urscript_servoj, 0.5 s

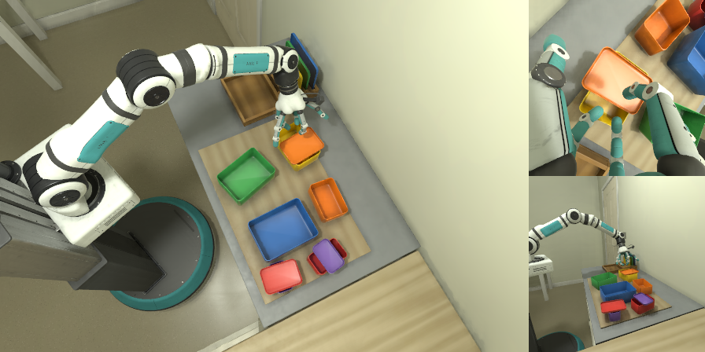R joints 12 54 65 -30 64 -147, 700 -256 139, -10 -44 -89, -86 49 -14, 147, tips 0 -107 138, 27 -9 146, 63 86 136, -18 25 146, -29 -10 147. Torso joints 733. Base. Camera 227 -546 1104, 26 23 -94, 71 -71 2
servoj([0.2163, 0.9356, 1.1431, -0.5228, 1.1256, -2.5636])
rq_move(18)
set_thumb([0.000, -0.107, 0.138])
set_index([0.027, -0.009, 0.146])
set_middle([0.063, 0.086, 0.136])
set_ring([-0.018, 0.025, 0.146])
set_little([-0.029, -0.010, 0.147])
set_torso([0.733])
set_base([0.000, 0.000, 0.0000])

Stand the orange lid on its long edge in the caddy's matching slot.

servoj([0.2186, 0.9665, 1.1691, -0.5416, 1.0652, -2.5553])
rq_move(9)
set_thumb([0.000, -0.110, 0.135])
set_index([0.031, -0.010, 0.146])
set_middle([0.066, 0.091, 0.133])
